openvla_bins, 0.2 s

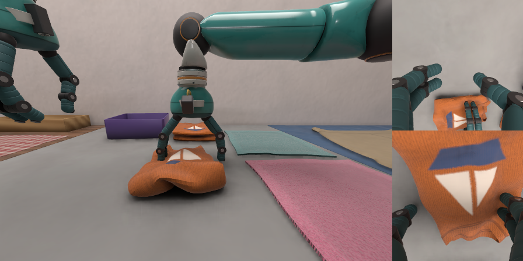R -10 55 302, -1 97 25, -100 -2 1, 118, tips 0 -68 145, 12 67 147, -12 66 147. L -243 -38 216, 0 94 34, 0 -34 94, 45, tips 0 31 146, 12 -30 146, -12 -30 146. Base. Head 0 14. Camera 151, 0 -97 -25

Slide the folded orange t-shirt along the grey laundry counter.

128 128 128 128 128 128 233 128 128 128 128 128 128 128 128 128 128 128 128 128 128 128 91 128 128 128 128 128 128 128 128 128 128 128 128 128 128
